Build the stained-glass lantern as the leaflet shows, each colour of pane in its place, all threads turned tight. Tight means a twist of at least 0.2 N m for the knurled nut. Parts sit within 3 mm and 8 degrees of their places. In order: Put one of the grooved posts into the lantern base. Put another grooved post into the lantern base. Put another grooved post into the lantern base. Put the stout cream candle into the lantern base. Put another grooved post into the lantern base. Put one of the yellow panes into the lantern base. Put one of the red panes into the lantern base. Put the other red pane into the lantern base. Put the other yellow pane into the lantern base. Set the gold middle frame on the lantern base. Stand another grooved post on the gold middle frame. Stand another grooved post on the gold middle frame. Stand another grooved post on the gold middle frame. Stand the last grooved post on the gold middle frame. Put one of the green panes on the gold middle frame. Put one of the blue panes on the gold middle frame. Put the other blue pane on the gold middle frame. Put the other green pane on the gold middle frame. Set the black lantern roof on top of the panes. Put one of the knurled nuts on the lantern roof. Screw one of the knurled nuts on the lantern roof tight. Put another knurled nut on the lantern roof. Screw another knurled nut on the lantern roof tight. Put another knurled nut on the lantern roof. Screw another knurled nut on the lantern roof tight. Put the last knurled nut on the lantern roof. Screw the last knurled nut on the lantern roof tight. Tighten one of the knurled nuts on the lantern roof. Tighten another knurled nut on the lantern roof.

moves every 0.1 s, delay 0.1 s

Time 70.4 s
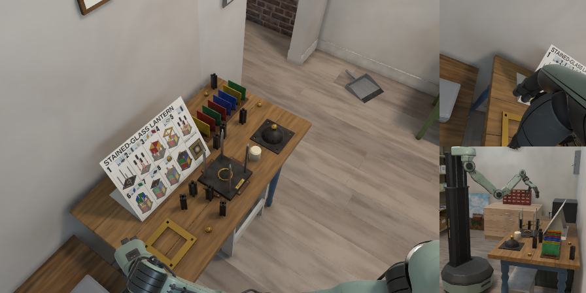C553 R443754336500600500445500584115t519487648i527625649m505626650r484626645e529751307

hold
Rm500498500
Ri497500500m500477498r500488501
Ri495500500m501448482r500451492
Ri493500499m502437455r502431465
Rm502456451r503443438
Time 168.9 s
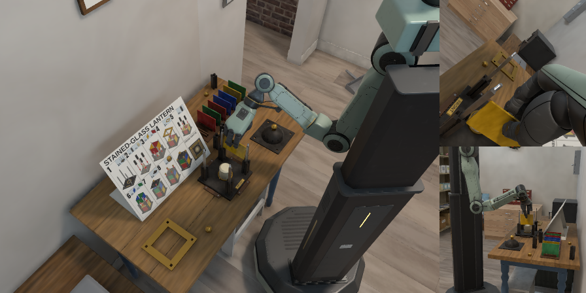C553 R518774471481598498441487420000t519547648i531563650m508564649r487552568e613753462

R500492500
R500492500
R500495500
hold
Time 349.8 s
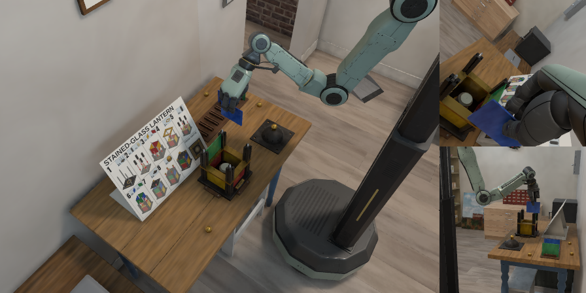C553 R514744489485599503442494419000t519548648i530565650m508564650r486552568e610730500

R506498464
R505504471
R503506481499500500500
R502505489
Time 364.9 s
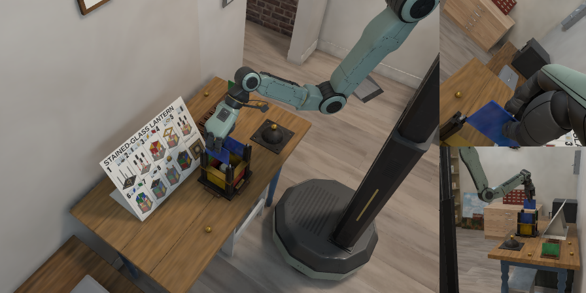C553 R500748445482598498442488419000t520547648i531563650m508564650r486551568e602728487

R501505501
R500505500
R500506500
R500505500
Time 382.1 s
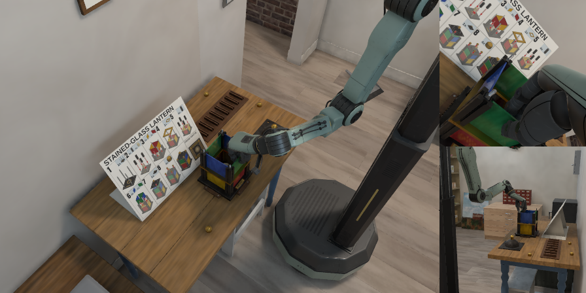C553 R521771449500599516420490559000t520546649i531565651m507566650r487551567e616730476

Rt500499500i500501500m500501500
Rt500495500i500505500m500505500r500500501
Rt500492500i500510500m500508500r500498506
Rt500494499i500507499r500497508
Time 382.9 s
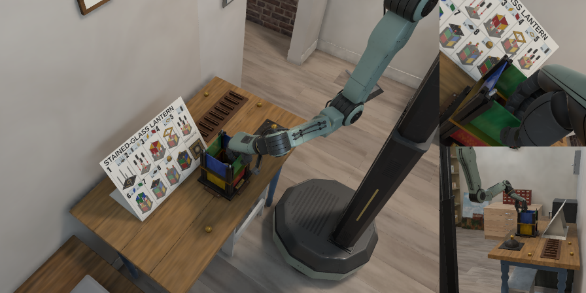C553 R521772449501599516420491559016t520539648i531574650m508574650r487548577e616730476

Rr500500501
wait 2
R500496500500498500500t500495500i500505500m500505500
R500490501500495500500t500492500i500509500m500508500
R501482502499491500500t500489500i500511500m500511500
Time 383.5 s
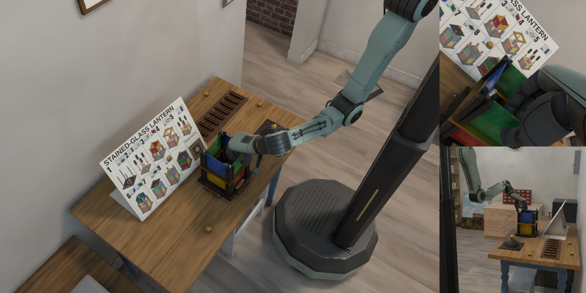C553 R521771449500599517419491558017t520538648i531574650m508575650r487548579e616730476

R502476504498488500500t500490500i500510500m500510500
R504474507498485499500
R505476509499483499500
R507481513499483499500
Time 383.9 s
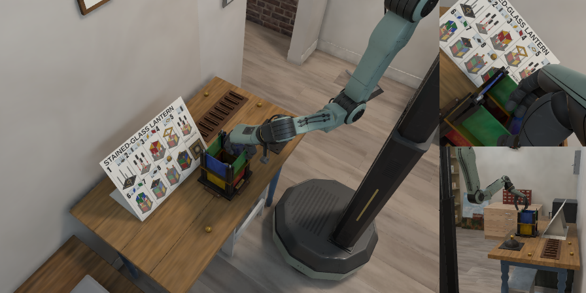C553 R522761450498599514410492543042t519526648i531587650m508587650r487548579e619732480

R509485516498483499500
R511489520498483499500
R512494523498483500500
R514500527498484500500
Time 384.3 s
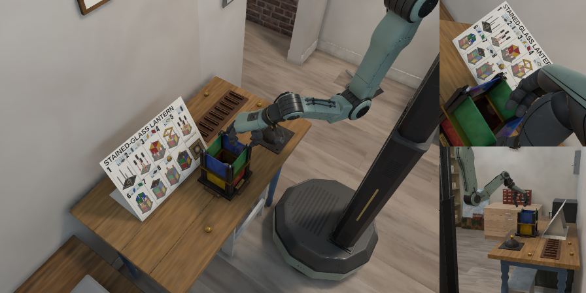C553 R526754457496599511402494518044t519525648i531588650m508588650r487548579e627734487

R516504530498484499500
R517507532499483499500
R518509532499483499500
R517509532499484499500
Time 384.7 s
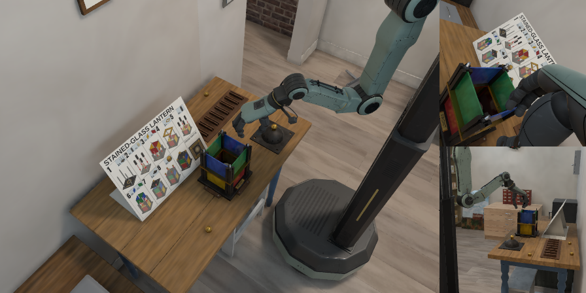C553 R532755470495600507400495491044t519525648i531588650m508588650r487548579e640735494

R516509531499485499500
R517510531499484498500
R517509531499484498500
R517509531499484498500
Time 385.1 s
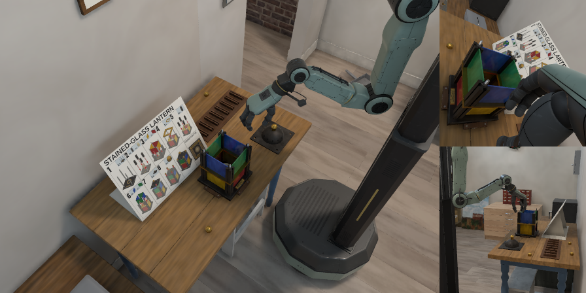C553 R540759484495600504406496467044t519525648i531588650m508588650r487548579e650734493

R516509531500484498500
R516510532500484498500
R517510533500483498500
R517510533500483497500
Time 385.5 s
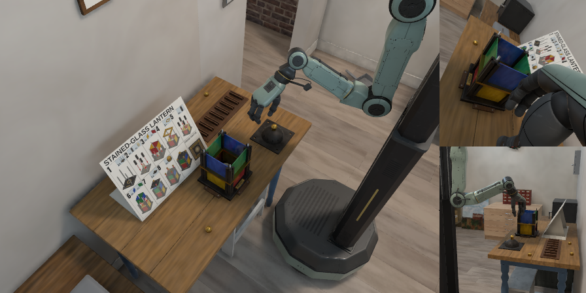C553 R548763498496600501417497445044t519525648i531588650m508588650r487548579e649734490

R517510533501483497500
R515509530501485497500
R513507525500487497500
R510505517500491497500
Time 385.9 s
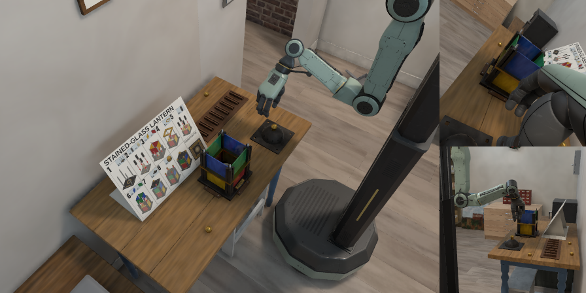C553 R555767512497600500433498426044t519525648i531588650m508588650r487548579e641735492

R506504511501494498500
R503502506
hold
hold
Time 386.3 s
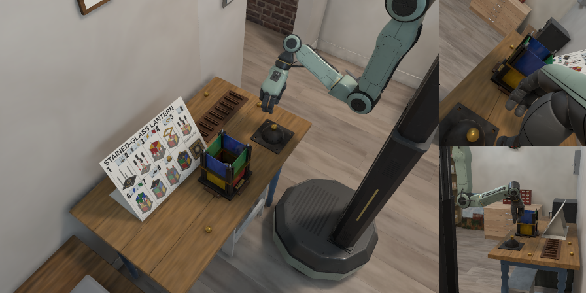C553 R558769518499600500441499419044t519525648i531588650m508588650r487548579e638735495

R499500500500500499500
R499503500
R500509500e500509500
R501517500e500518500
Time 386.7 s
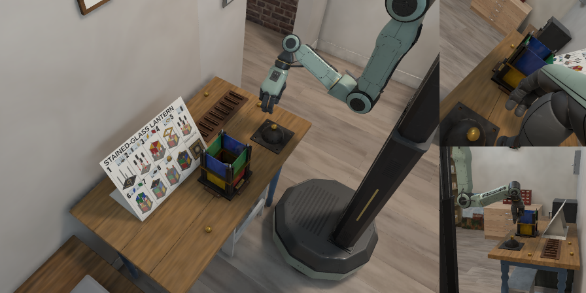C553 R558770518500600500441500419044t519525648i531588650m508588650r487548579e637735495

R500523500e501522500
R500526500e501521499
R500523500e501521499
R500520500e500520500
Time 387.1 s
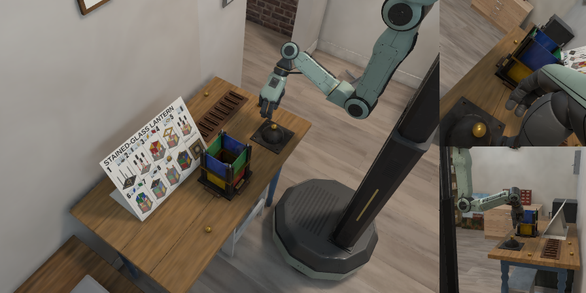C553 R558780518500600500441500419044t519525648i531588650m508588650r487548579e638743495

R500519500e500520500
R500515500e499520501
Re499513501
hold
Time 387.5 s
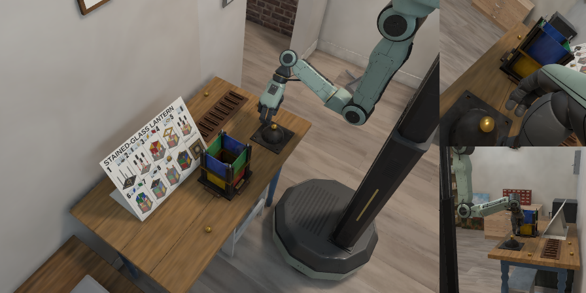C553 R558788518500600500441500419044t519525648i531588650m508588650r487548579e638752495

hold
hold
hold
R502504498
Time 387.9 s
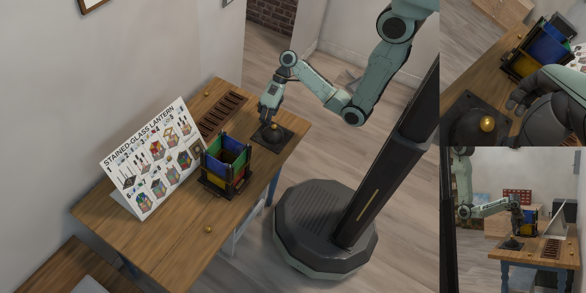C553 R558788518500600500441500419044t519525648i531588650m508588650r487548579e637753495

R505507496
R509512493
R511516492
R510518493
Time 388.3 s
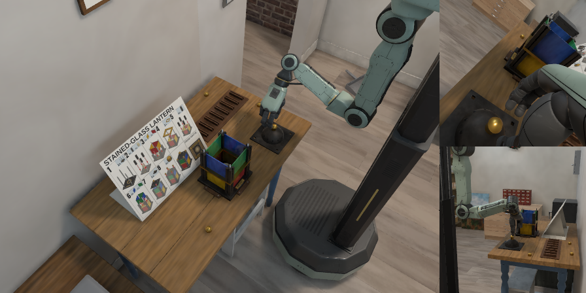C553 R561792515500600500441500419044t519525648i531588650m508588650r487548579e640753493

R506517496
R502513499
R500509500
R500505500
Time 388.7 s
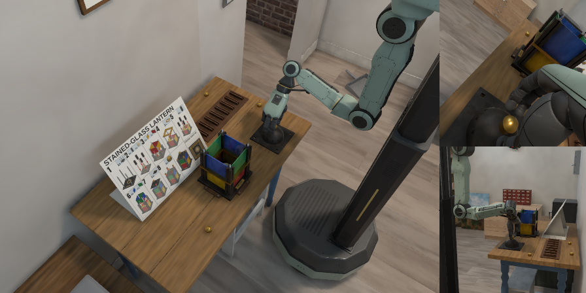C553 R563798514500600500441500419044t519525648i531588650m508588650r487548579e644753490

hold
hold
Rt500501500i500499500m500499500
Rt500505500i500496500m500495500
hold
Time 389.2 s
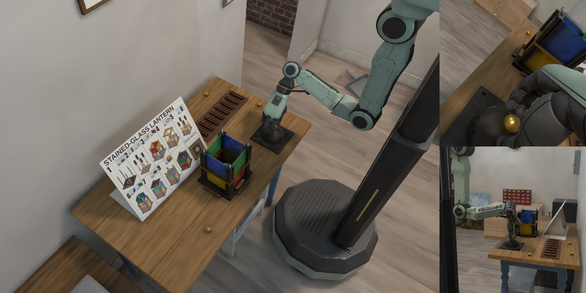C553 R563799514500600500441500419044t519525648i531587650m508588650r487548579e644753490

Ri500496500m500495500
Rt500502500i500496500m500495500
Rt500502500i500496500m500495500
Ri500496500m500495500
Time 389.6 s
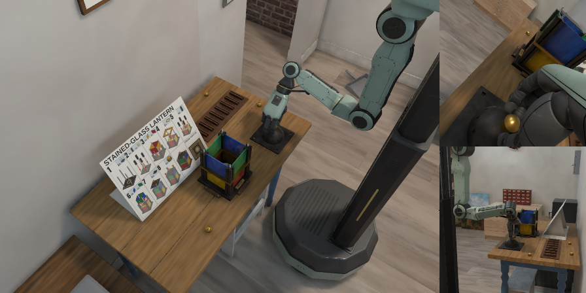C553 R563799514500600500441500419033t520530648i531582650m508581650r487548579e644753490

Rt500503500i500496500m500495500
Ri500496500m500495500
Rt500503500i500496500m500495500
Rt500503500i500496500m500495500
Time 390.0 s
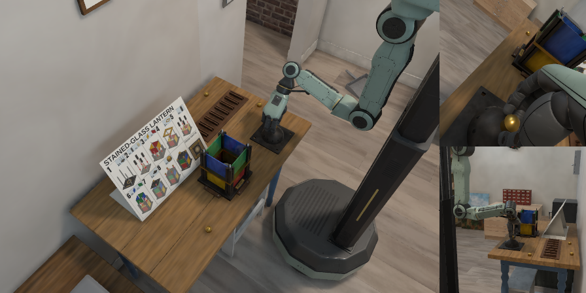C553 R563799514500600500441500419024t520533648i531577650m508575650r487548579e644753490

Rt500503500i500496500m500498500
Rt500500501i500496500m500500499
Rt500499500i500496500
Rt500501500i499500500m500499500
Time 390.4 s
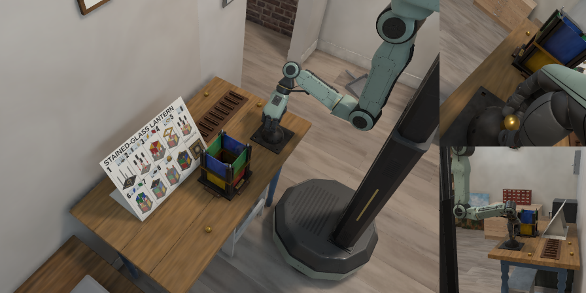C553 R563799514500600500441500419019t520534649i531572650m509572650r487548579e644753490

Rt500508498i499497499m499495499r500500499
Rt501514497i499495498m499493498r500500496
Rt501514497i499494498
Ri499493498m500493497r500500496
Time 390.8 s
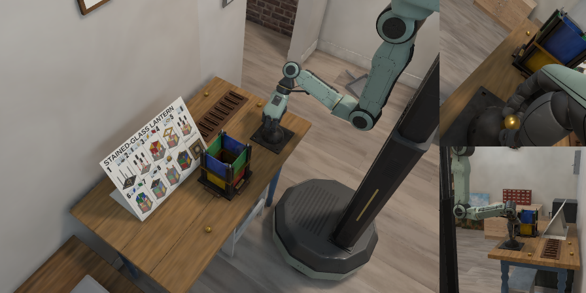C553 R563799514500600500441500419016t520536648i531571650m508571650r487548577e644753490

Rt501513496r500500497
Rt501514496m500492497r500500497
Rr500501497
Rr500501497
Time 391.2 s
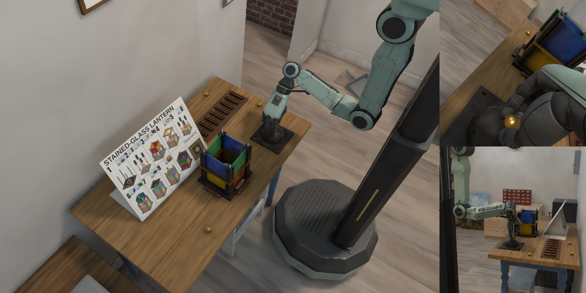C553 R563799514500600500441500419016t520536648i531571650m508571650r487548573e644753490

R500499500t501515496i498493498r500501497
R500494499r500501497
R499488499501502500500t501516495i498492497m499491496r500501498
R497477497501506500500t501518495i499491497r500502498
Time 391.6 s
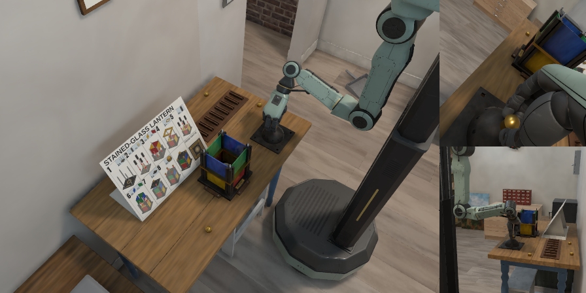C553 R563798514500600500441500419016t520536648i530571650m508571650r487550569e644753490

R496466495500510500500m499490496
R495457494500514500500
R493452493500517500500
R492449493499518500500
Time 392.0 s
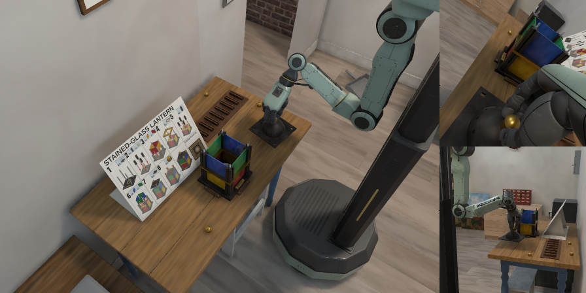C553 R561782512501600501427501431015t520537648i531571650m508571650r487552567e645753489

R492449493499518501500
R490452491500517500500
R488455490500517500500
R484459488500518500500
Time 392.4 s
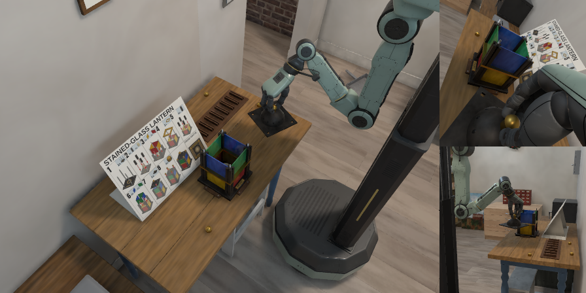C553 R557760508500600501411501454015t520537648i531570650m507571650r487552567e643753491

R481464486500518500500
R476469485499518500500
R472474483499518500500
R469479481500517501500
